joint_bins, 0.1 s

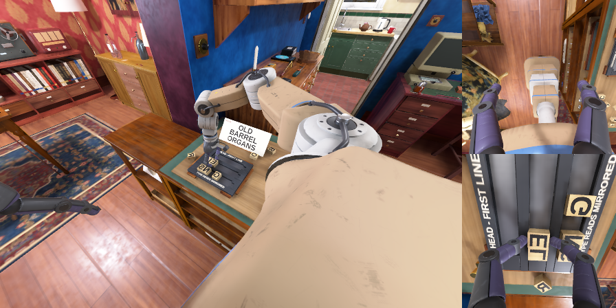R joints 86 53 -109 76 -67 2 23, 404 -459 45, 0 0 -100, -1 100 0, 36, tips 0 -28 145, 0 25 145. L joints 132 -6 -103 84 -78 43 -91, 346 30 338, 0 0 -100, 0 -100 0, 126, tips 0 75 146, 0 -74 147. Torso joints 539. Base. Head -58 45. Camera 62 -72 611, 37 -60 -71, -85 -53 0

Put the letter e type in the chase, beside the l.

132 133 130 134 123 128 131 85 128 127 128 128 129 128 128 128 128 128 128 128 128 255 128 128 128 128 128 128 128 128 128 128 128 128
